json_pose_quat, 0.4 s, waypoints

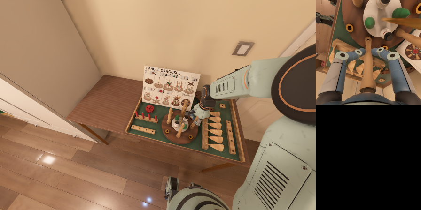R 416 70 147, 0 -1 -100, 100 2 0, 14, tips 0 -16 146, 13 8 146, -12 7 146. Base. Camera 43 228 743, 57 15 -80, 25 -97 0
{"arm": {"position": [0.416, 0.070, 0.147], "rotation": [0.003, 0.702, 0.713, -0.003], "gripper": 0.014, "thumb": [0.000, -0.016, 0.146], "index": [0.013, 0.008, 0.146], "middle": [-0.012, 0.007, 0.146]}, "base": [0.000, 0.000, 0.000]}

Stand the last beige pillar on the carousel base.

{"arm": {"position": [0.416, 0.070, 0.140], "gripper": 0.001, "thumb": [0.000, -0.007, 0.142], "index": [0.002, 0.001, 0.140], "middle": [-0.001, 0.000, 0.140]}}
